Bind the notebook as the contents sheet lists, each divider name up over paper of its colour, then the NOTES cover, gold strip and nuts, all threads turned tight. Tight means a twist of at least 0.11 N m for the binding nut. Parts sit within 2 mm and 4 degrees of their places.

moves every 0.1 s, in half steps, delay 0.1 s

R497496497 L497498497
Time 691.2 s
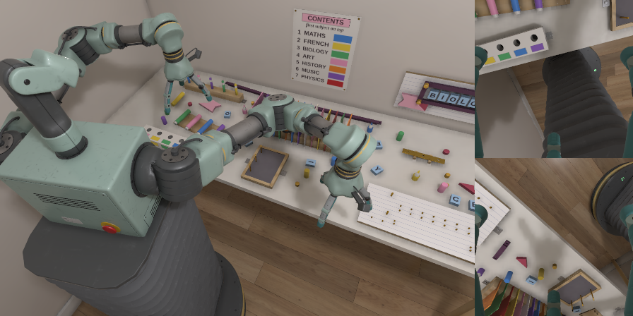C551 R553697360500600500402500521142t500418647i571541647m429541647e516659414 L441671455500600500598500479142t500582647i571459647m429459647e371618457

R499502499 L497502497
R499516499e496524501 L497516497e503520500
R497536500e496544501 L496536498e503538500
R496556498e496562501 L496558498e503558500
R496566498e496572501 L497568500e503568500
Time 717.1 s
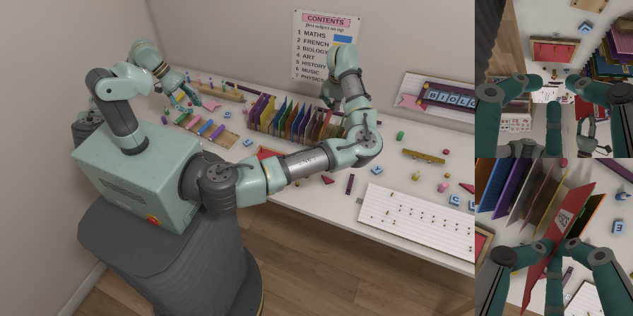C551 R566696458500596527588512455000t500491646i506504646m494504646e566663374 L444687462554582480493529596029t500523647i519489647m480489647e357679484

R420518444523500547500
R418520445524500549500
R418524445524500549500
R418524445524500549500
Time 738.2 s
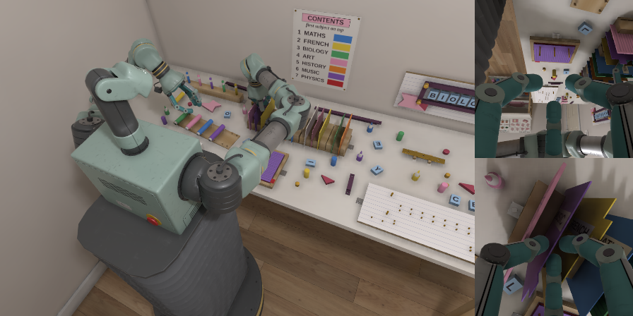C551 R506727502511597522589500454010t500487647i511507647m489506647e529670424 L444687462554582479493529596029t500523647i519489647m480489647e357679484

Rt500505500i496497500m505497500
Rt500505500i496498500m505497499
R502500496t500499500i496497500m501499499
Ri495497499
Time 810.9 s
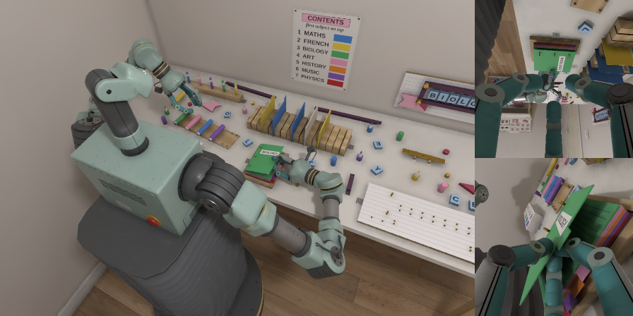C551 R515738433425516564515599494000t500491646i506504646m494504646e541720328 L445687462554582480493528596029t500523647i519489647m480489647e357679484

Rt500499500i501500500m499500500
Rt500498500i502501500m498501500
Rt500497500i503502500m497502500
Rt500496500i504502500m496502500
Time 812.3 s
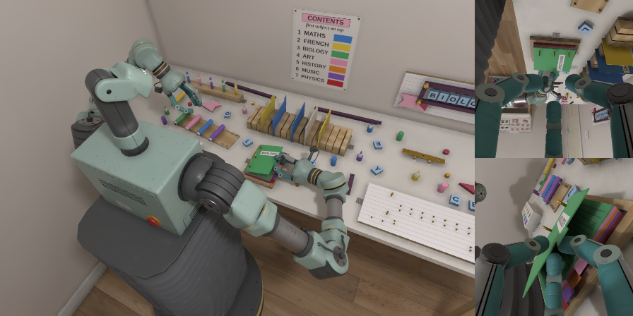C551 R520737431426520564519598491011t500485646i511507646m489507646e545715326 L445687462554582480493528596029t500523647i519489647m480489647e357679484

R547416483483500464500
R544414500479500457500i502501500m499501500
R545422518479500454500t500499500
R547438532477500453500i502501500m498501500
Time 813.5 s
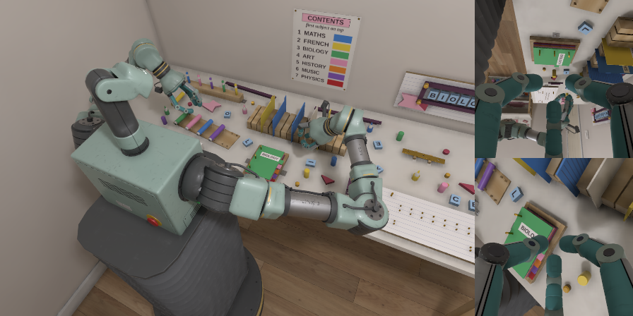C551 R544714442461580546574557463015t500484646i513508646m487508646e565684349 L445687462554582480493528596029t500523647i519489647m480489647e357679484

R562486577479502451500
R563492584477502453500
R564496585477502453500
R565498587477502453500
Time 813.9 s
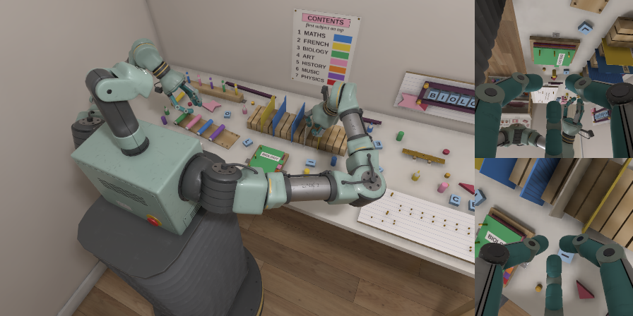C551 R555713454483592535585532457015t500484646i513508646m487508646e565677367 L445687462554582480493528596029t500523647i519489647m480489647e357679484

R563502584479502454500
R555518572481500460500
R542536559485500467500
R529552539491500479500
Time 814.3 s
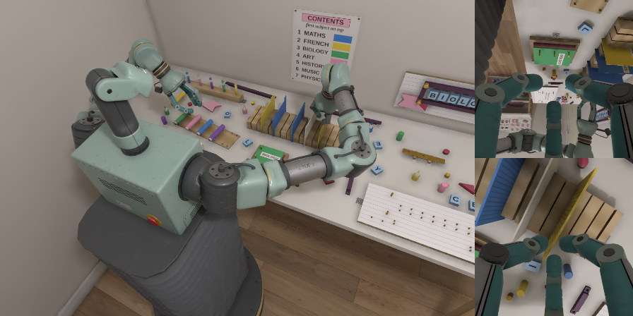C551 R565715466504597524589508455015t500484646i513508646m487508646e562671383 L445687462554582480493528596029t500523647i519489647m480489647e357679484

R516560523e478534535
R508556512
R503548506
R501532501
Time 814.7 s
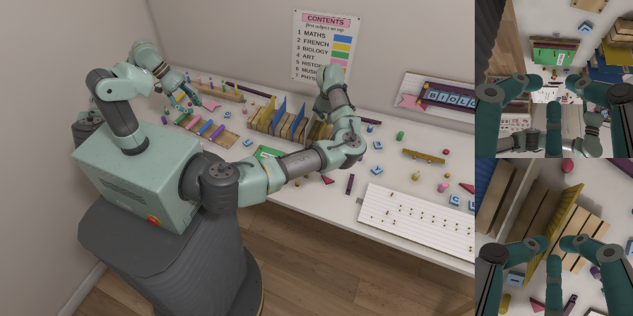C551 R568724470511597521589500455015t500484646i513508646m487508646e559675387 L444687462554582480493528596029t500523647i519489647m480489647e357679484

hold
hold
hold
hold
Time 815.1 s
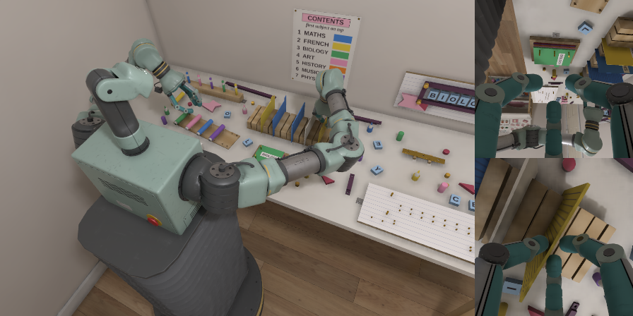C551 R569727471511597521589500454015t500484646i513508646m487508646e559677387 L444687462554582480493528596029t500523647i519489647m480489647e357679484

R499500499t500504500i497498500m503498500
R499504499t500505500i496497500
Rt500505500m503498500
R499504499t500505500i496497500m504498500
Rt500499500i496497500m504498500
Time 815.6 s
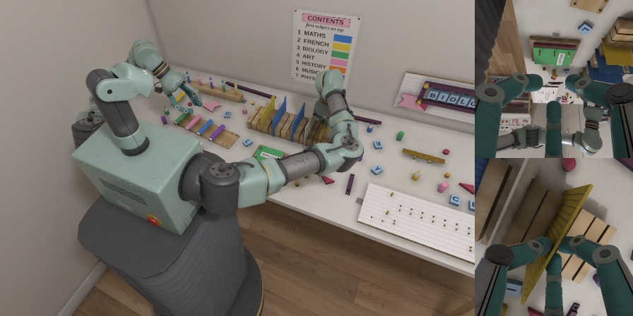C551 R569728471511597521589500454007t500489647i510506647m489506646e559677387 L445687462554582480493528596029t500523647i519489647m480489647e357679484

Rt500499500i495497500m499500500
Ri495496499
Rt500505498i496497497m503497498
Rt500509496i494495495m509495496
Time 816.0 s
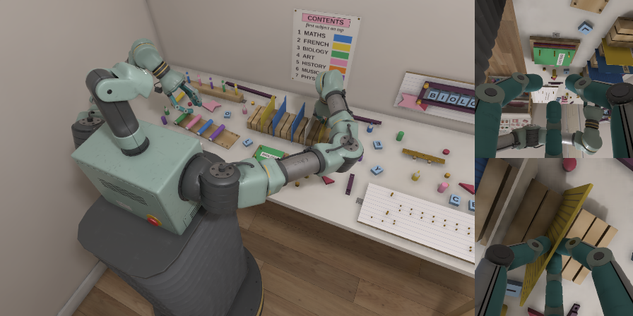C551 R569728471511597521589500454005t500487647i506504647m490506646e559677387 L445687462554582480493529596029t500523647i519489647m480489647e357679484

R497492497t500512495i491494493m512493494
R497472497t500510495
R497442497
R496408493
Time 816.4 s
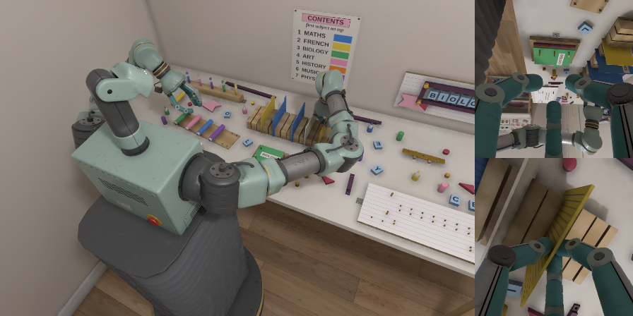C551 R569727471511597521589500454001t500490647i505505646m493505646e559676387 L445687462554582480493529596029t500523647i519489647m480489647e357679484

R492378486
R486362477
R481356468501500501500
R466378455505500511500
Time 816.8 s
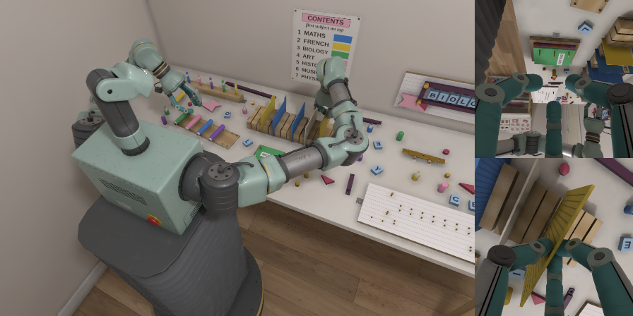C551 R567709469511597522589500454001t500490646i505505646m493505646e561665386 L445687462554582480493529596029t500523647i519489647m480489647e357679484

R452408446511500523500e520482454
R439452439517500536500
R434488439521500543500
R431510439523500547500
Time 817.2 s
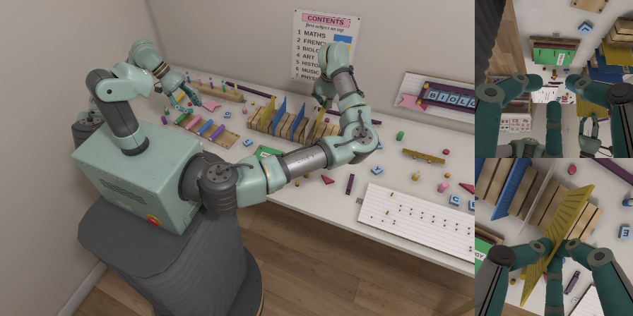C551 R560696461500596528588513455001t500490646i505505646m493505646e565664377 L444687462554582479493529596029t500523647i519489647m480489647e357680484

R430518437523498547500
R428520439524498549500
R428522439524498549500
R427522440524500549500
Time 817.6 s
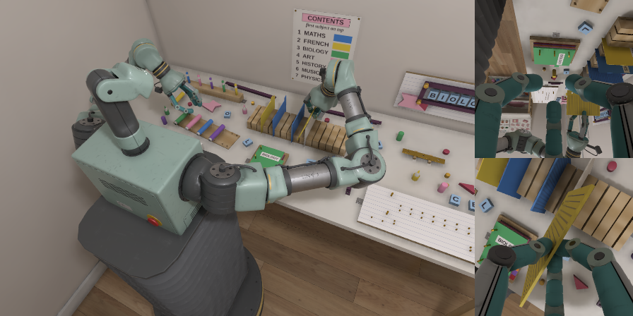C551 R549699453476589539582540459001t500490646i505505646m493505645e566676363 L445687462554582480493529596029t500523647i519489647m480489647e357679484

R427524440524500549500
R428528441524500549500e481578405
R431532447524500549500
R436542453524498549500
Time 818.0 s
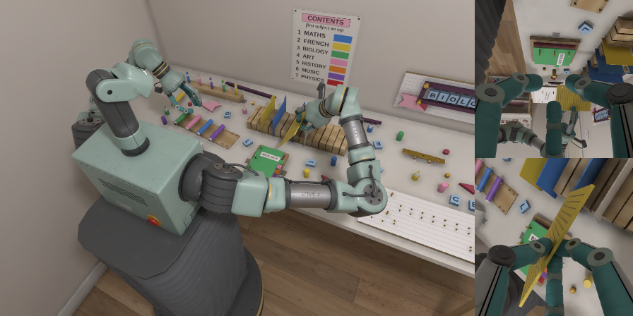C551 R537703444456574550569564466001t500490646i505505646m493505645e564687348 L445687462554582479493529596029t500523647i519489647m480489647e357679484

R442552462524498549500
R447562467524498549500
R448566472524500549500
R450568473524500549500
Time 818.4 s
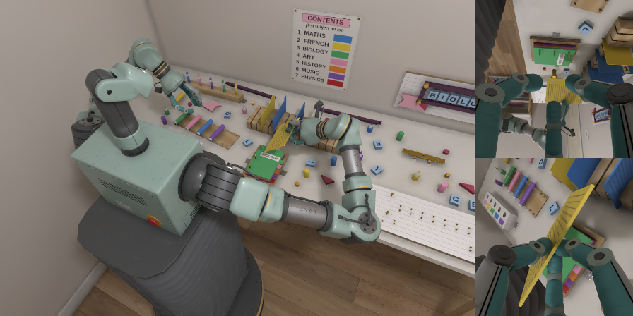C551 R528710439438553558550583476001t500490646i505505646m493505645e558700336 L445687462554582480493529596029t500523647i519489647m480489647e357679484

R450568473524502549500e423604454
R450568473524500549500
R451568472524500546500
R458566476520500539500
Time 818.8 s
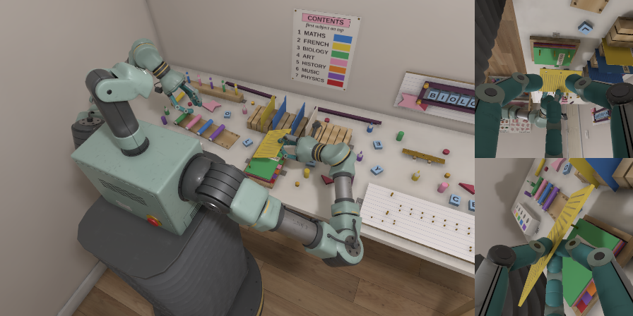C551 R520720436428528563527596488001t500490646i505505646m493505645e546715329 L445687462554582480493529596029t500523647i519489647m480489647e357679484

R467564482515500530500
R479556490509500519500
R487548495
R494532497
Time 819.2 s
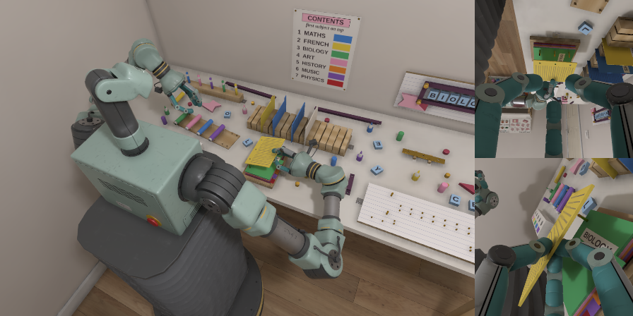C551 R516730433425511565512599496001t500490646i505505646m493505645e538723328 L445687462554582480493528596029t500523647i519489647m480489647e357679484

hold
hold
hold
hold
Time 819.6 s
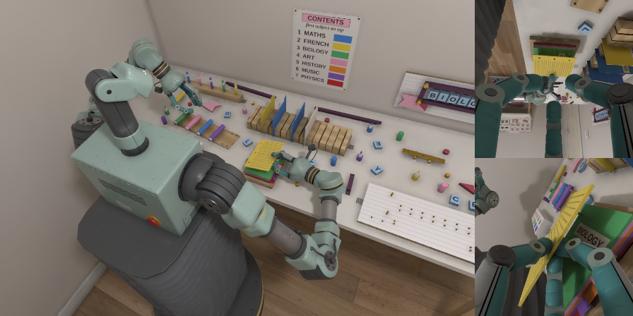C551 R515733433425510565511599497001t500490646i505505646m493505645e537724328 L445687462554582480493528596029t500523647i519489647m480489647e357679484

R500500500497500497500
R501504499495498494500
R501506499
R500508500
R499508499
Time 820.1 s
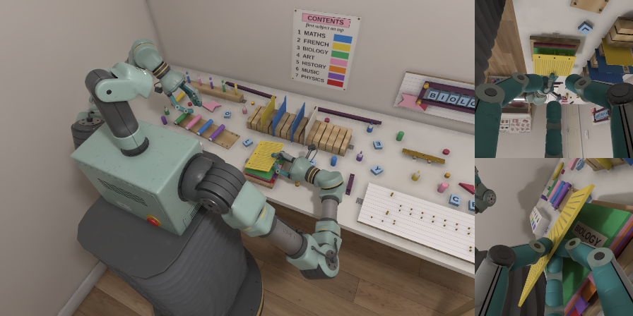C551 R515734433425513564513599495001t500490646i505505646m493505645e538723328 L445687462554582480493528596029t500523647i519489647m480489647e357679484

R497510500
R496512498500500497500
R496514498499500496500
R497510500
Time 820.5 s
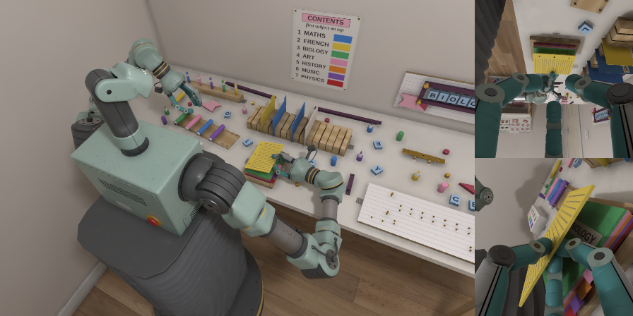C551 R515736433425514564514599494001t500490646i505505646m493505645e538724328 L445687462554582480493528596029t500523647i519489647m480489647e357679484

hold
hold
hold
R499498499
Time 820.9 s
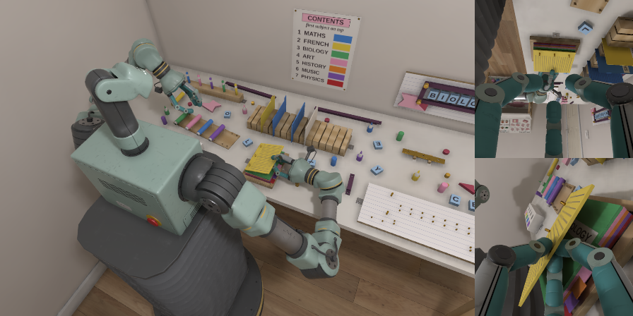C551 R515738433425516564515599494001t500490646i505505646m493505645e538724328 L445687462554582480493528596029t500523647i519489647m480489647e357679484

hold
Rt500507497i493495496m507495496
Rt500502499i498498499m502498499
Rt500499500i501500500m499500500
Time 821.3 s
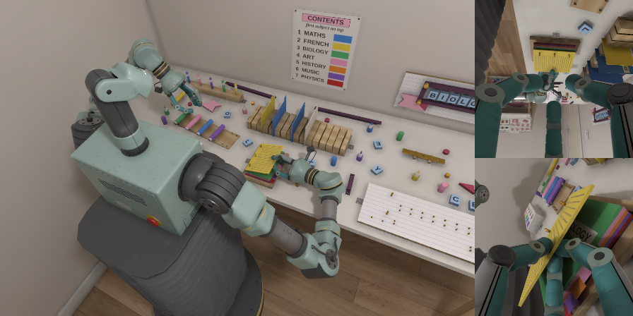C551 R515738433425516564515599494001t500489647i506505646m493505646e538724328 L445687462554582480493528596029t500523647i519489647m480489647e357679484

Rt500498500i502501500m498501500
Rt500497500i503502500m497502500
Rt500496500i504502500m496502500
hold
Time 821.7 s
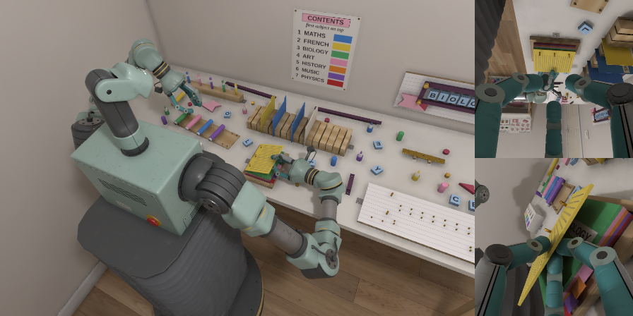C551 R515738433425516564515599494008t500486647i509507646m490507646e538724328 L445687462554582480493528596029t500523647i519489647m480489647e357679484

Rt500499500
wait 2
R500496497
R513492490497500494500
R529482484493500487500
R540458478488500476500
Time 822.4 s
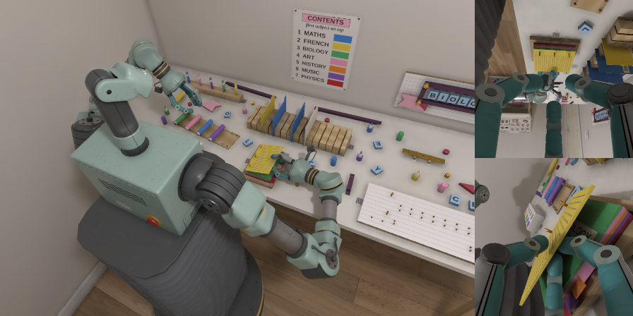C551 R516737433425517564516598493012t500485647i511508647m488508646e539722328 L445687462554582480493528596029t500523647i519489647m480489647e357679484

R542434480485500467500
R528418498481500460500
R511414520477500456500i502501500
R490424548476500454500m499500500
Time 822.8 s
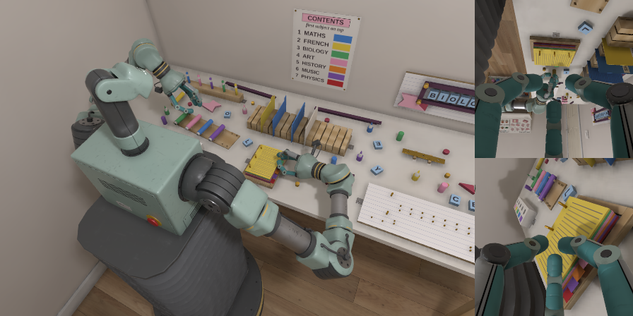C551 R522729431429534562532594485012t500485647i511508647m488508646e549710326 L445687462554582480493528596029t500523647i519489647m480489647e357679484

R478436570476502451500i502500500e555448602
R471446585477502453500
R466450592477502450500i501500500
R466452595477502450500i501500500
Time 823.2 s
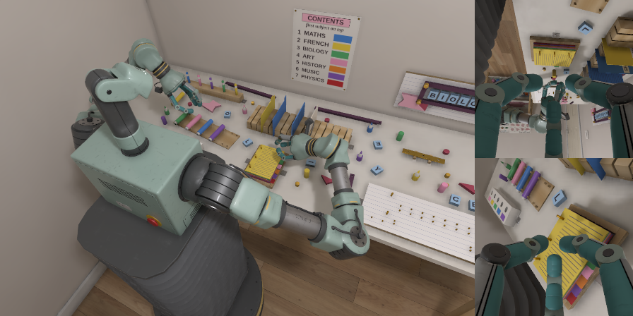C551 R519720441440558555554580474014t500485647i513508647m487508646e557703343 L445687462554582480493528596029t500523647i519489647m480489647e357679484

R465452597477502450500
R468454600477502450500
R470458602477502450500
R474468610477502450500
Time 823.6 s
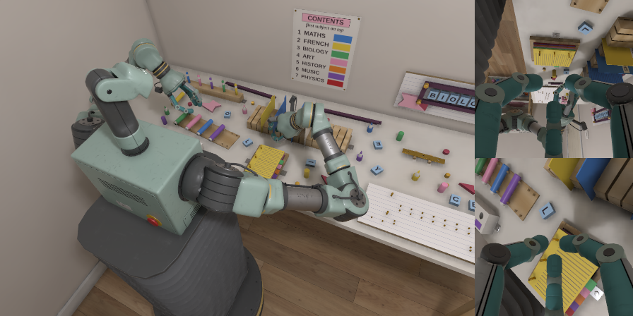C551 R515715456458578547572560464015t500484647i513508647m487508646e559694369 L445687462554582480493528596029t500523647i519489647m480489647e357679484

R478478617477502450500
R482486624479502448500
R485492627479502448500
R487496628477502450500
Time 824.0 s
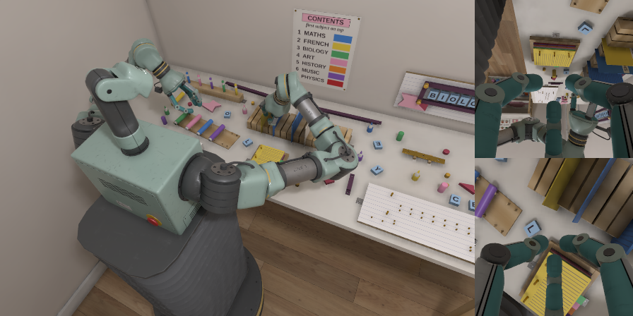C551 R512713474480591536584535458015t500484647i514508647m487508646e553680396 L445687462554582480493528596029t500523647i519489647m480489647e357679484

R489500626479502451500
R491516610481502457500e397422627
R495536590485500464500e405442601
R500552561491500476500
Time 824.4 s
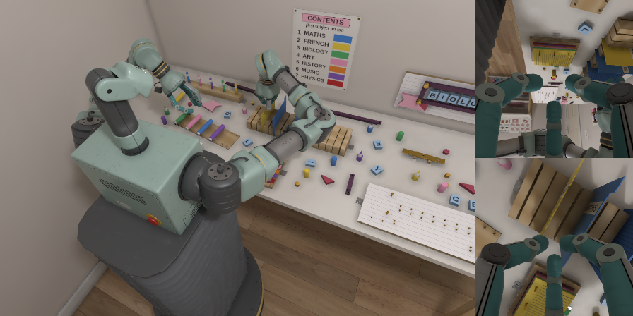C551 R511714492503597525589508455015t500484647i514508647m487508646e539667417 L444687462554582480493529596029t500523647i519489647m480489647e357679484

R503560535
R505558517
R505550506
R504534502
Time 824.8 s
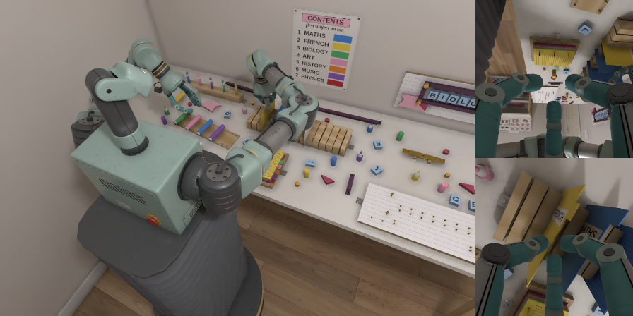C551 R512723499511597521589500455015t500484647i514508647m487508646e533669421 L444687462554582480493529596029t500523647i519489647m480489647e357679484

hold
hold
hold
R499498496
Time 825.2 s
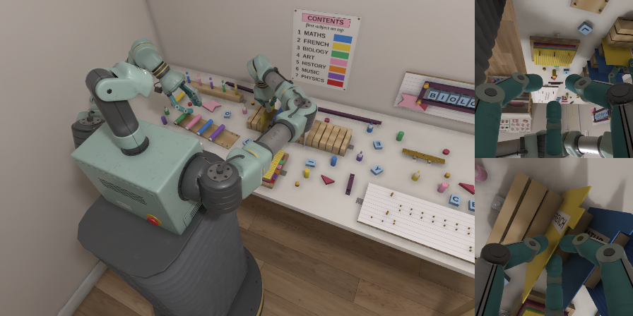C551 R512727499511597522589500454015t500484647i514508647m487508646e533670421 L444687462554582479493529596029t500523647i519489647m480489647e357679484

hold
Rt500505499i496498500m502498500
R500500497t500506499m503498500
R500504497t500506500i496497500
Rt500505500i495497500m503498500
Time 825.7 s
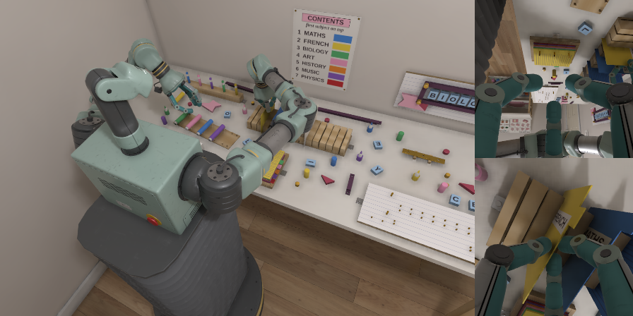C551 R512727499511597522589500454007t500490647i510506647m489506646e533671421 L444687462554582479493529596029t500523647i519489647m480489647e357679484

R500504497t500501500m503498500
Rt500499500i495497500m501499501
Rt500503498i498498498m501499499
Rt500507497i494496496m504497497
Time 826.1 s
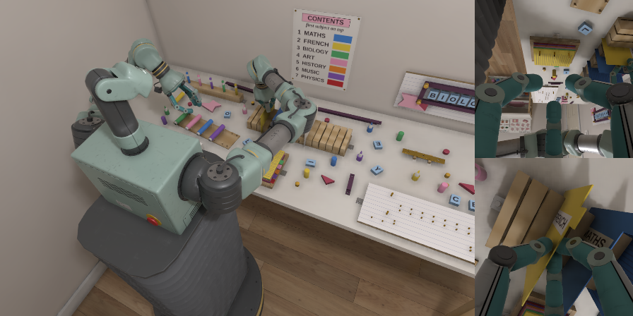C551 R512728499511597522589500454003t500490647i507505647m491506647e533671421 L444687462554582479493529596029t500523647i519489647m480489647e357679484

Rt500510495i491494493m508495494
Rt500510495i490492493m509494494
R500492497
R500472497t500509496
R500444497
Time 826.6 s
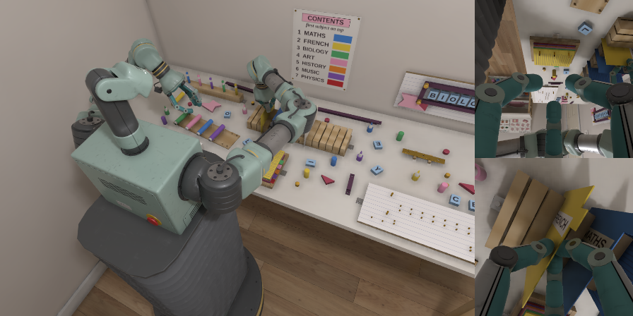C551 R512728499511597522589500454000t500492646i505505646m493505645e533671421 L444687462554582479493529596029t500523647i519489647m480489647e357679484

R499410493
R495384486
R491366476
R487360466501500501500e513420493
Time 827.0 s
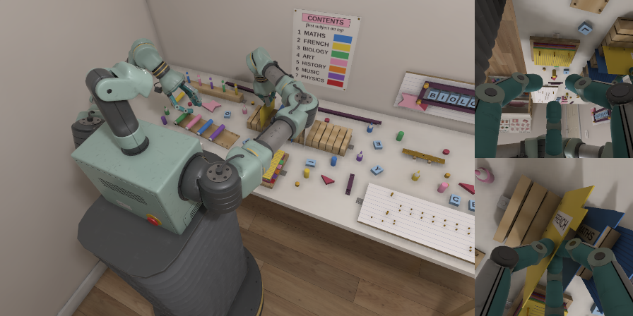C551 R512715499511597522589500455000t500492647i505505646m493505645e534661421 L444687462554582479493529596029t500523647i519489647m480489647e357679484

R489378447505500511500
R492404428509500521500
R500448412515500533500
R504484402519500540500
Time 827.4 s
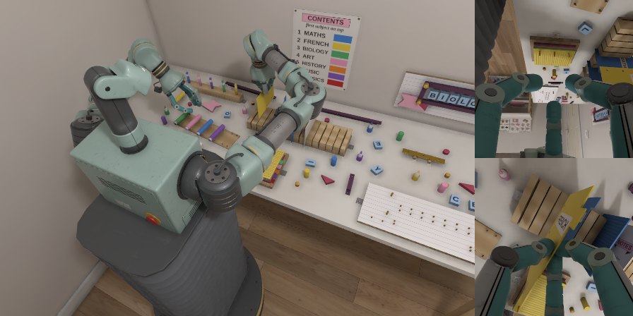C551 R509697491506597525589507455000t500492647i505505646m493505645e542655414 L444687462554582479493529596029t500523647i519489647m480489647e356679484

R508508398523500544500
R508518398523500547500
R508522398524500549500
R507524397524498549500
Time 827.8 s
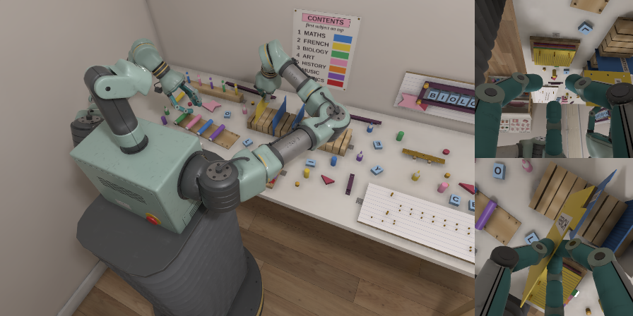C551 R510698477484592536585532457000t500492647i505505646m493505645e555669396 L444687462554582479493529596029t500523647i519489647m480489647e356679484

R507524397523498547500
R508524398523500547500t500510495i492492494m507495496e534604352
R508528401523500547500e521598348
R508534407523500547500
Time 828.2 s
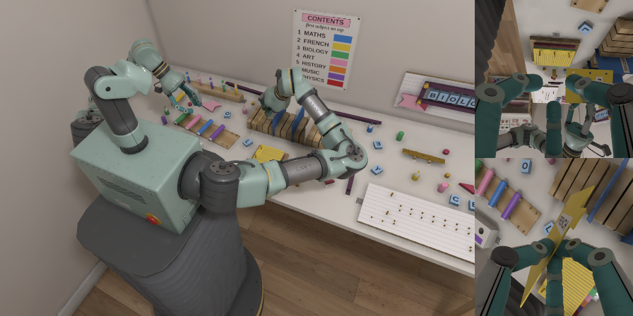C551 R510702462462580547573557463000t500492646i505505646m493505645e562685373 L444687462554582480493528596029t500523647i519489647m480489647e356679484

R509542417524498546500
R512550425524498546500
R513560432526500547500
R513566438524500549500
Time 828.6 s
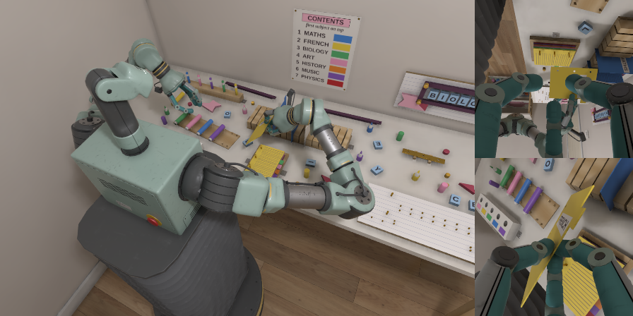C551 R511708449444561555557577473000t500492646i505505646m493505645e561696350 L445687462554582480493528596029t500523647i519489647m480489647e357679484

R516568441524500549500
R516568441523500547500
R517568442523500547500
R513568444523502544500
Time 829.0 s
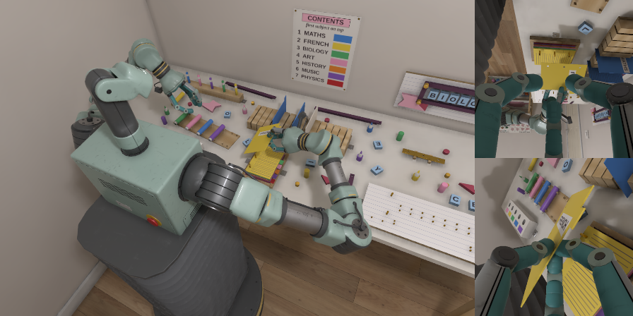C551 R513718441431538562536592484000t500492646i505505646m493505645e554706333 L445687462554582480493528596029t500523647i519489647m480489647e357679484

R511566454520502539500
R507564463516502529500
R503556477
R500546489505500509500t500510494i493492495
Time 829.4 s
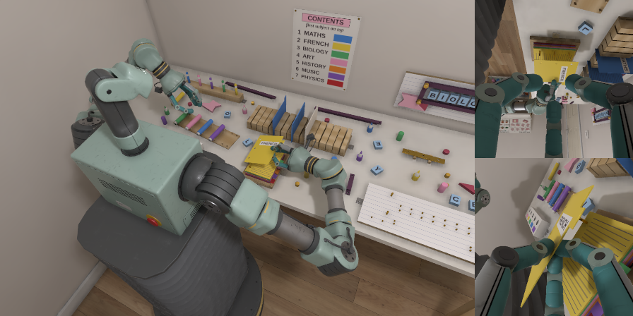C551 R515728434426517565517598493000t500492646i505505646m493505645e545715326 L445687462554582480493528596029t500523647i519489647m480489647e357679484

R497530494
hold
hold
hold
